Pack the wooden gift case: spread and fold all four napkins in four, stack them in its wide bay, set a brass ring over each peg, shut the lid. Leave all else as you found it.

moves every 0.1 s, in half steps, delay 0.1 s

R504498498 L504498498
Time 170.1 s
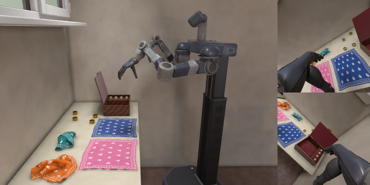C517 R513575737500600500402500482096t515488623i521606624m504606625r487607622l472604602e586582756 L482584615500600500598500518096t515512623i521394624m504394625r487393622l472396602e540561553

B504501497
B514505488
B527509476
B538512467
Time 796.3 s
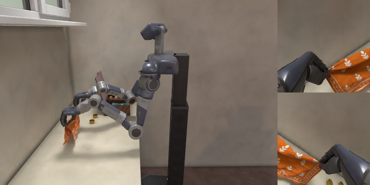C517 R391640612460592499408460498000t515536625i522549625m505551627r487547621l472549610e485639663 L393640544460592499592540502000t516465623i521452625m504456624r488453622l472451609e499650543

R546524501 L546524501501500497500
R546524501499500498500 L546524501
R544524501 L544522501499500498500
R545524503501500497500 L544524501
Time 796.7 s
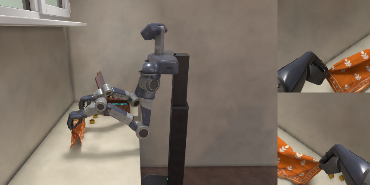C517 R401645612461592499408461498000t515536625i522549625m505551627r487547621l472549610e494644664 L402645544462592499592538502000t516465623i521452625m504456624r488453622l472451609e510652548

R544526501 L544526501501500497500
R542528502501500497500 L542528502501500497500
R541530501 L540528503499500498500
R539532502501500497500 L539532502500500496500
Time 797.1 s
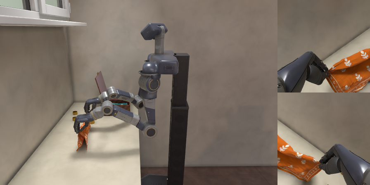C517 R410651612463593499407463498000t515536625i522549625m505551627r487547621l472549610e503648664 L411652544463593499593537503000t516465623i521452625m504456624r488453622l472451609e521653554

R539532502500500496500 L539532502
R539532502 L539532502500500496500
R537534501500500496500 L538532500
R537534501 L537534501500500496500
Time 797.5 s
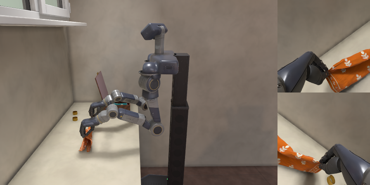C517 R418659612466594499406466498000t515536625i522549625m505551627r487547621l472549610e513651663 L419659545466594499594534503000t516465623i521452625m504456624r488453622l472451609e530651560

R537536501500500496500 L535536502500500496500
R534536500500500496500 L534536500500500496500
R534536500502500495500 L535536502500500496500
R535536502502500495500 L535536502501500493500e530486527
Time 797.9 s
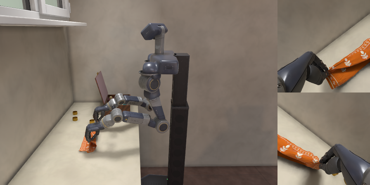C517 R425667612469595499405469498000t515536625i522549625m505550627r487547621l472549610e522652662 L427667545469595499595531503000t516465623i521452625m504456624r488453622l472451609e539649565

R535534502499500494500 L535536502
R532530501499500494500 L532530501500500496500
R528526501 L530526500500500496500
R522518502501500497500 L523518501500500496500
